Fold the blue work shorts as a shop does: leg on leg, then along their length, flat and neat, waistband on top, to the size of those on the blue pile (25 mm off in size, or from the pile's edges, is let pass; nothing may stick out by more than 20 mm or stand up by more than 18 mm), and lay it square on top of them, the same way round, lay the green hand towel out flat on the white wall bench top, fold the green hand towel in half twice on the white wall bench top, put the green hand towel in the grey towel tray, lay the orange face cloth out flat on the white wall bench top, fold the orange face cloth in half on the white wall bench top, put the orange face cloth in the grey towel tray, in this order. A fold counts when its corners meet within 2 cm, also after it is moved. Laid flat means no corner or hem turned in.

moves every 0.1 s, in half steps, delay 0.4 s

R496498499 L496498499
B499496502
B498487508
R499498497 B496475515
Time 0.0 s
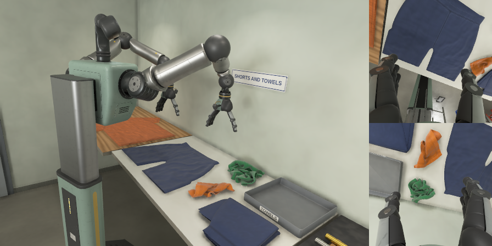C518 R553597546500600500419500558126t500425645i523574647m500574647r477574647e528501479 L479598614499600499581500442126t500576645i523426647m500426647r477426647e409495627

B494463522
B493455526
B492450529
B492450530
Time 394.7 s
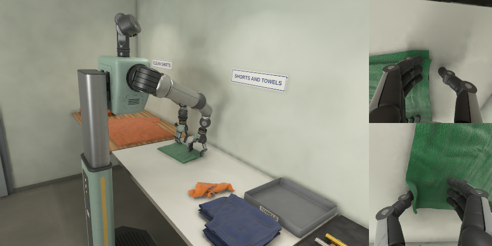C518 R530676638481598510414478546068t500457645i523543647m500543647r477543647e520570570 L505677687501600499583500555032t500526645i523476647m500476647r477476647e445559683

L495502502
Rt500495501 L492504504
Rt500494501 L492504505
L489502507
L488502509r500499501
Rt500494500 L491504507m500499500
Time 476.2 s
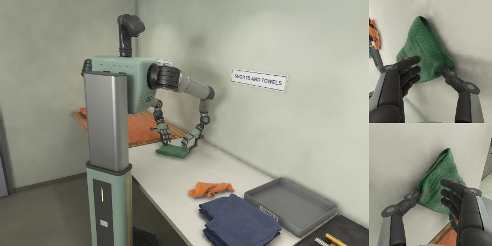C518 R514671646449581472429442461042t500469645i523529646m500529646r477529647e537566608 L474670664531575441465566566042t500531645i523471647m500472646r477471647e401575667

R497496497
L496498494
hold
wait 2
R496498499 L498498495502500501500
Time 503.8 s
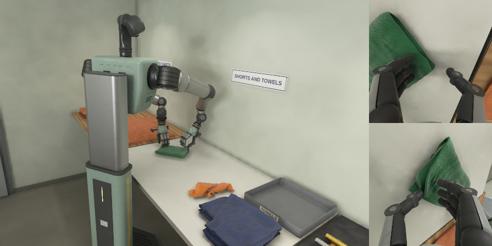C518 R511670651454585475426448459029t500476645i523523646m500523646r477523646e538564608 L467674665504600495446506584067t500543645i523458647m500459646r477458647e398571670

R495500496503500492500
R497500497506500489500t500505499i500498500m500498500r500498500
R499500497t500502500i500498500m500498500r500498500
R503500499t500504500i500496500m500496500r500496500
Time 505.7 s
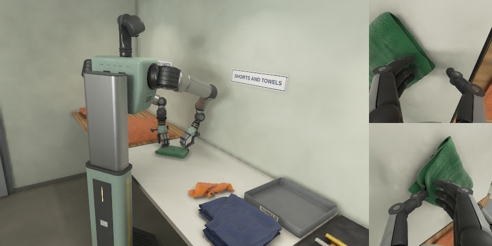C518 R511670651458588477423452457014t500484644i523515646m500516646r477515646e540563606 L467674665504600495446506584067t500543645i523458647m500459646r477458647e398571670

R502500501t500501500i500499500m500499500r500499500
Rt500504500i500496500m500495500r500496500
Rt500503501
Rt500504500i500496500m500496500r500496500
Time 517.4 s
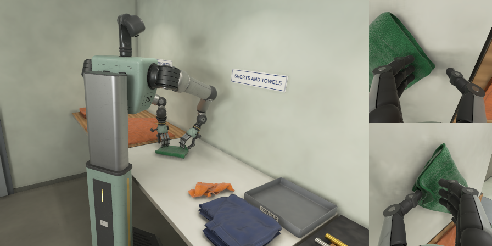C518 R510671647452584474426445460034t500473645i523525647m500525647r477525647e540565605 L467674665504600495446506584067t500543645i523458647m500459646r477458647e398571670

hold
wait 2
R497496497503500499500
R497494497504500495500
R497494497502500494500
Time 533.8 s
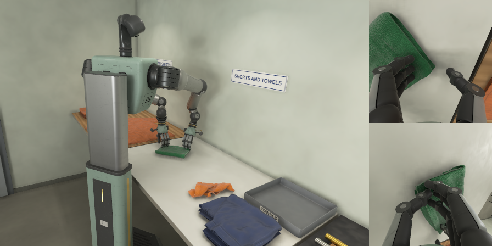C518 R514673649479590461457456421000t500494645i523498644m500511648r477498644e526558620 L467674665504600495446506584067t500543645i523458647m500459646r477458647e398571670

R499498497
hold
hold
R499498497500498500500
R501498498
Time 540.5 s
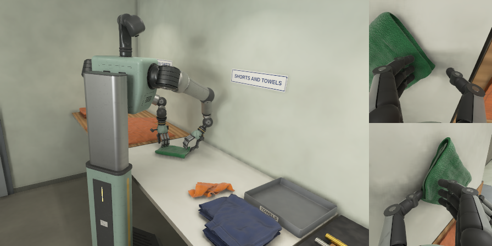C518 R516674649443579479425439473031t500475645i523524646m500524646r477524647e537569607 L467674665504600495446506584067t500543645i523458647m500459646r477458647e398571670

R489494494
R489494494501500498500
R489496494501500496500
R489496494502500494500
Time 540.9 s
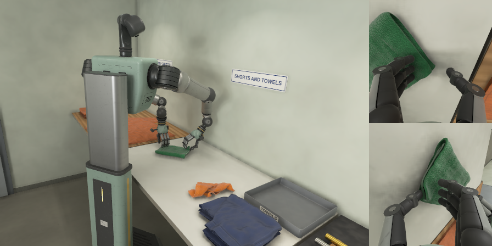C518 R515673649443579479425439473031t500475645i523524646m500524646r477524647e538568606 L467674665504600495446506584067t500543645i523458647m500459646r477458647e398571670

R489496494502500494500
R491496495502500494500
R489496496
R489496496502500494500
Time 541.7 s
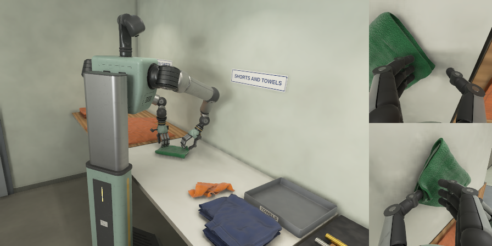C518 R512672648447582480422443472031t500475645i523524646m500524646r477524647e543567601 L467674665504600495446506584067t500543645i523458647m500459646r477458647e398571670

hold
R496498499
R496498499
hold
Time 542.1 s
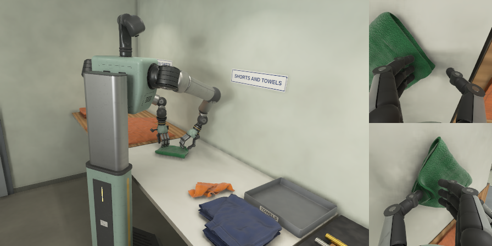C518 R510672647450585482420447471031t500475645i523524646m500524646r477524647e545566599 L467674665504600495446506584067t500543645i523458647m500459646r477458647e398571670

hold
R496498499
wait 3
R497496497501498496500
R495496496505498493500t500503500i500499500m500499500r500498500
R496498499505500493500t500501500r500499500
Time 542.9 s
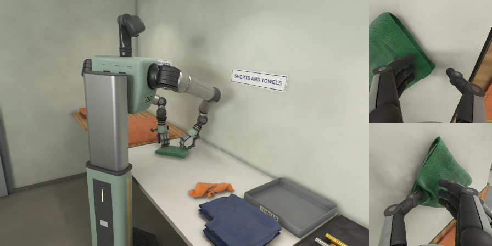C518 R510672647450585481420447471031t500475645i523524646m500524646r477524647e545566599 L467674665504600495446506584067t500543645i523458647m500459646r477458647e398571670

R498500499502500494500t500504500i500496500m500496500r500495500
R502502501502500494500t500504500i500496500m500496500r500495500
R502502501502500494500i500496500m500496500r500495500
R501502498503500492500t500504500i500496500m500496500r500495500
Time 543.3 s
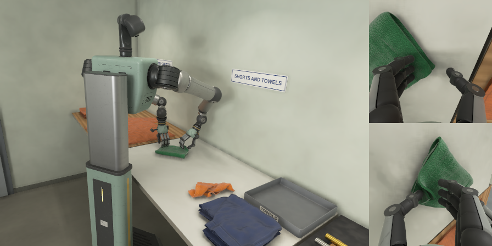C518 R510672647453586483419450470030t500476644i523524646m500523646r477523647e546566598 L467674665504600495446506584067t500543645i523458647m500459646r477458647e398571670

R501500498503500492500t500504500i500496500m500496500r500495500
R501500498i500496500m500496500r500496500
R500500500t500504500i500496500m500496500r500495500
R502500501t500504500i500496500m500496500r500495500
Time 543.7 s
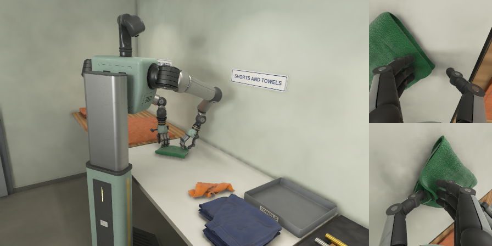C518 R511673648456589484417454469022t500479644i523520646m500519646r477518647e547566598 L467674665504600495446506584067t500543645i523458647m500459646r477458647e398571670

R502500501i500496500m500496500r500495500
Rt500504500i500495500m500496500r500495500
R499498497t500504500i500495500m500496500r500495500
Ri500495500m500496500r500495500
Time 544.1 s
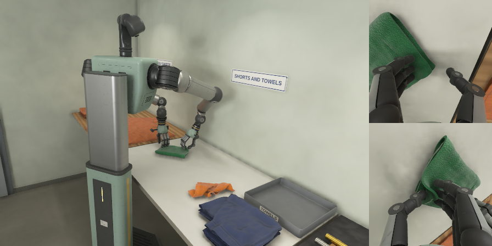C518 R511673648459590485416456469014t500483644i523515646m500515646r477513647e547565597 L467674665504600495446506584067t500543645i523458647m500459646r477458647e398571670

Rt500504500i500495500m500495500r500495500
Rt500505500i500495500m500495500r500494500
Ri500495500m500494500
Rt500501499i500495500m500493499
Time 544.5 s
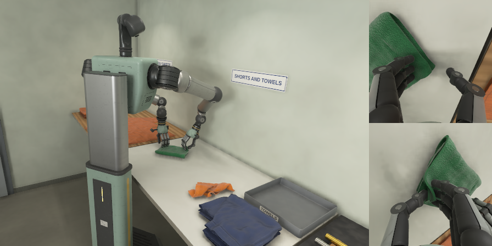C518 R512673648459590485416456469006t500487645i523509647m500511647r477506647e547565598 L467674665504600495446506584067t500543645i523458647m500459646r477458647e398571670

Ri500494500m500497499r500497499
Rt500509496i500497498m500494497r500495498
Rt500515494i500496497m500492496r500493497
Rt500519492i500495496m500490495r500492496
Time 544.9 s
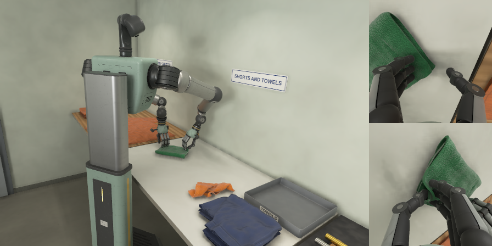C518 R512673648459590485416456469005t500487646i523505647m500509648r477502647e547565598 L467674665504600495446506584067t500543645i523458647m500459646r477458647e398571670

hold
Rm500489496
Rt500516493
Lt500498500i500502500m500502500r500502500
R496496499 L497496501498500499500t500494500i500506500m500506500r500505500
R496492499 L499494504t500491500i500509500m500509500r500509500
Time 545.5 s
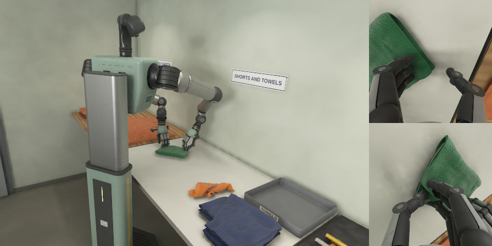C518 R512673648459590485416456469004t500489645i523502645m500510648r477499646e547565598 L467674665504600495446506584067t500543645i523458647m500459646r477458647e398571670

R495484496501498498500 L498490510496502499500t500489500i500511500m500511500r500511500
R493478495 L498488512495504496500t500489500i500511500m500511500r500512500
R491472495501496496500 L499484515495506496500t500497500i500502500m500502500r500502500
R489468494501496496500 L500482519493506495500t500493498i500503499m500503499r500503499
R488468493501496496500 L500484519491506495500t500498500i500502500m500502500r500503500
R486468491501494496500 L500486517491508495500i500501500m500501500r500502500
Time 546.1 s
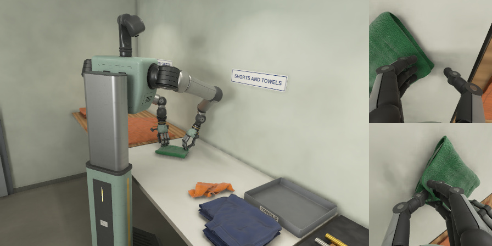C518 R511671648459590485416456468004t500489645i523502645m500511648r477499646e548564597 L467672667504600493446509584049t500534645i523468647m500468647r477467647e397570670

R484468490501492496500 L502490511491508495500t500497500i500502500m500502500r500503500
R484472490501492496500 L504494508489510494500t500499500i500502500m500502500
R481472487501492496500 L504498506489514496500t500497500
R481472487501492496500 L504498506489518496500t500500501
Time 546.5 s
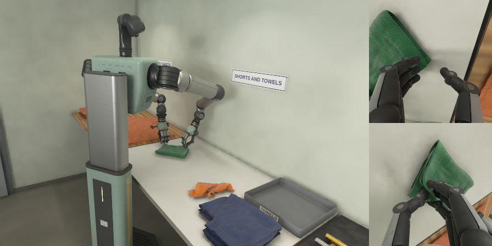C518 R510666647462591484416459466004t500489645i523502645m500511648r477499646e550561595 L468670670507599488450514586040t500529644i523472646m500472646r477471646e396568671

R479474486501492496500 L505500504489518496500
R479476486501492496500 L506500502489518496500
R481478487502492494500 L506502500491520497500
R484478486502490494500 L507504498491520497500t500500499
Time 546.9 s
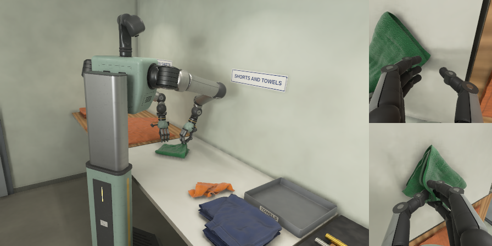C518 R507660645465592483417461460004t500489645i523502645m500510648r477498646e552558594 L469668672509597479458523588037t500528645i523474646m500474646r477474647e397567671

R484480486504490495500 L506506496489518496500
R486482486504490495500 L506506496491516497500
R487486489502492494500e496484511 L504506495492514499500
R488488491501494496500e495480515 L503504492494512498500
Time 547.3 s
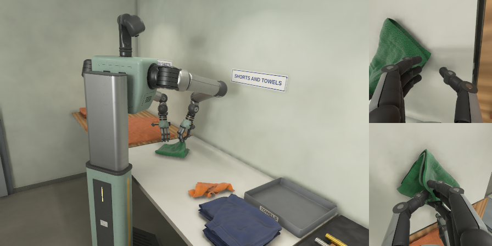C518 R503655642469594483418465455004t500489645i523502645m500510648r477498646e553556594 L471669673508595470472531591037t500528646i523474646m500474646r477474647e404567669

R491492495501494498500e496482511 L502502494497508497500
R495494496e497486509 L499502496498504499500
hold
R496498499
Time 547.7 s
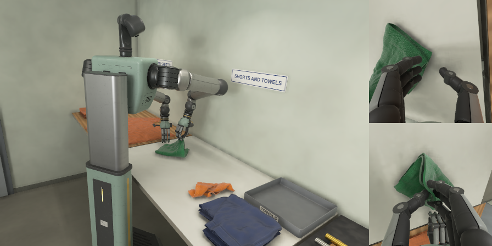C518 R500651639474595483420469448004t500489645i523502645m500510648r477498646e553553594 L473671672506592461484539591036t500528645i523474646m500474646r477474647e414567663

hold
hold
hold
hold
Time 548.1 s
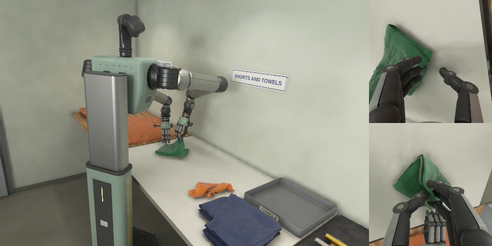C518 R499650639475595483421470446004t500489645i523502645m500510648r477498645e553550595 L474671672505591459488541590036t500528645i523474646m500474646r477474647e419568661

L493496495
L491496495
hold
L495498496
hold
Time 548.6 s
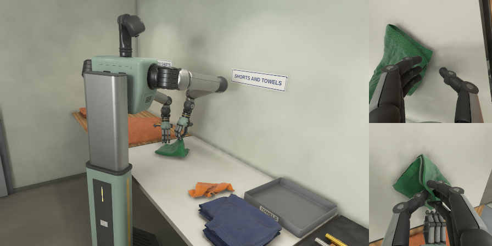C518 R499650639475595483421470446004t500489645i523502645m500510648r477498645e553550595 L474672672505591459488541590036t500528645i523474646m500474646r477474647e418568661

hold
R498496499
R496492499
R494486500
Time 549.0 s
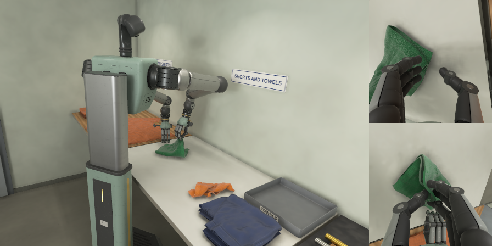C518 R499650639475595483421470446004t500489645i523502645m500510648r477498645e553550595 L473672672505591459488541590036t500528645i523474646m500474646r477474647e417568661

R492480499
R492478499
R492476499
R492476499501500498500
R491476501e497480509
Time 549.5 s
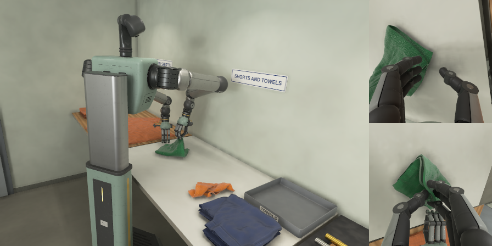C518 R499649639475595483421470446004t500489645i523502645m500510648r477498645e553549595 L473672671505591459488541590036t500528645i523474646m500474646r477474647e417568661

R492480499e497476509
R494484500e496480505
Re495488507
R496496499
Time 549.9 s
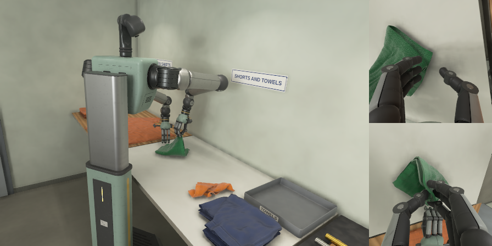C518 R498644639476596483421470446004t500489645i523502645m500510648r477498645e553547595 L473672671505591459488541590036t500528645i523474646m500474646r477474647e417568661

hold
hold
hold
hold
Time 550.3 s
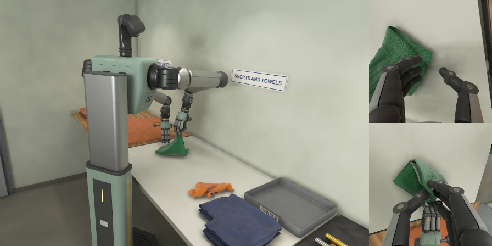C518 R497641639476596483421471446004t500489645i523502645m500510648r477498645e553543596 L473671672505591459488541590036t500528645i523474646m500474646r477474647e417568661

R496494499 L498496495498498499500t500501500i500499500m500498500r500499500
R496490501 L500494494496498499500t500504500i500496500m500496500r500496500
R492482504 L503494492494496498500
R489476507 L503494491492494497500e514502490
R488474509 L503494491492494497500e513500492
R488474509 L505492491492494497500e517500489
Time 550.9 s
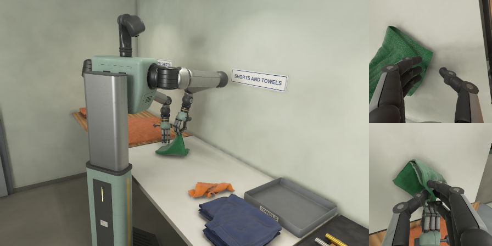C518 R497641639476596483421470446004t500489645i523502645m500510648r477498645e553542597 L474671671506591459487542590037t500528645i523474646m500473646r477474647e418568661

R489474507e495482509 L505492491492492499500e518502485
R490476505e494476511 L505492491492494499500
R492480504e493476508 L503492491492496497500e516506486
R495486502500500500500e493482508 L501492492494496498500
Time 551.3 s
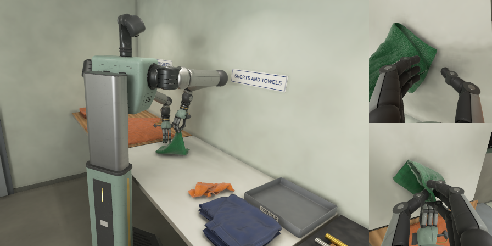C518 R495636641476596483421471446004t500489645i523502645m500510648r477498645e552540598 L476671670509588454484547587044t500531645i523470646m500470646r477470647e420568659

R495492502
hold
hold
hold
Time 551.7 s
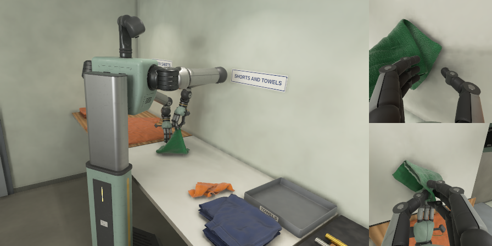C518 R494632642476596483421470446004t500489645i523502645m500510648r477498646e551536599 L477670669511586449481552583044t500532645i523470646m500470646r477470647e422569658

hold
hold
hold
hold
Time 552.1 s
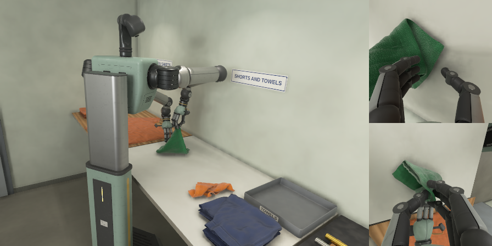C518 R493631642476595483421470446004t500489645i523502645m500510648r477498645e551535599 L478669669512585449481553583044t500532645i523470646m500470646r477470647e423569657

R498496499 L494496498501500498500t500504500i500496500m500496500r500497500
R500494500503498499500 L492496499503502497500t500507500i500493500m500493500r500493500
R500490500503496497500 L487496500503502497500t500508500i500492500m500492500r500492500
R502486501504496495500 L485494501506502496500i500495500
R504482501507494492500 L482490504506504494500m500497500r500497500
R506480502508492490500 L480486510509504493500
R508476503508490490500 L479484511510506489500
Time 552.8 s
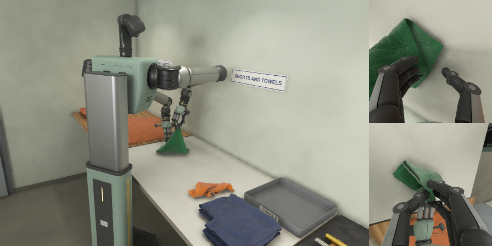C518 R494631643476596483421471446004t500489645i523502645m500510648r477498645e551534599 L478669669513585449482552583049t500534645i523467646m500467646r477468647e422569658

R509472505510488489500e492464504 L477484515513508488500
R511470506511488487500e490448503 L476484515513508488500
R511468506512488485500 L476482513514508486500
R512468507512488485500 L476480513516508486500
